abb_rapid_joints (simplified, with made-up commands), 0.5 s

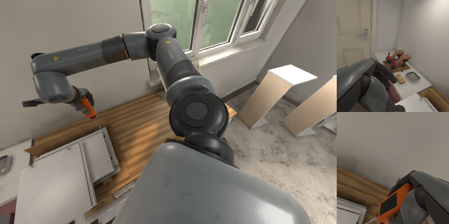R joints 83 72 -78 102 -121 85 -82, 592 -235 1081, 6 1 -100, 69 -72 4, 34, tips 3 22 121, 26 69 125, 6 76 125, -14 68 121. L joints 74 93 -68 138 -136 65 -38, 522 169 1137, 52 -48 -71, -67 -74 0, 49, tips 17 -14 124, 27 -80 125, 6 -80 125, -16 -81 121. Torso joints 729. Base. Head -64 49. Camera 84 -70 1485, 28 -59 -76, -90 -43 0
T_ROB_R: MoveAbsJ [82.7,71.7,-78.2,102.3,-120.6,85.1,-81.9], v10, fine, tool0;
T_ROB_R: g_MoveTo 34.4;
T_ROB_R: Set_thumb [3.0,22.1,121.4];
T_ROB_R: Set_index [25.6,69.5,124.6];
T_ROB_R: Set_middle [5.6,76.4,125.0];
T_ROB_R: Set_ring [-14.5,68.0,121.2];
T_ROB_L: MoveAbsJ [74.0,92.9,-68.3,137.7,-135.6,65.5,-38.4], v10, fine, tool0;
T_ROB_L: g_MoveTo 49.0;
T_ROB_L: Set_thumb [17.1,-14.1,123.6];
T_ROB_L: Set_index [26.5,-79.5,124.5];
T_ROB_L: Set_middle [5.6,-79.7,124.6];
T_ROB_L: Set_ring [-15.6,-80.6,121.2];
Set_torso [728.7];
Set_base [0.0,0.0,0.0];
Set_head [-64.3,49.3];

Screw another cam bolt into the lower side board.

T_ROB_R: MoveAbsJ [80.2,64.5,-79.9,98.5,-125.0,81.8,-80.0], v150, fine, tool0;
T_ROB_R: g_MoveTo 19.5;
T_ROB_R: Set_thumb [12.1,54.4,111.4];
T_ROB_R: Set_index [23.8,50.2,118.5];
T_ROB_R: Set_middle [5.6,62.4,120.0];
T_ROB_R: Set_ring [-13.5,66.8,121.0];
T_ROB_L: MoveAbsJ [73.9,93.1,-68.3,137.8,-135.6,65.3,-38.3], v10, fine, tool0;
T_ROB_L: g_MoveTo 49.1;
T_ROB_L: Set_thumb [17.1,-14.1,123.7];
T_ROB_L: Set_index [26.3,-79.7,124.5];
T_ROB_L: Set_middle [5.6,-79.9,124.6];
T_ROB_L: Set_ring [-15.9,-80.9,121.2];
Set_head [-64.2,49.3];
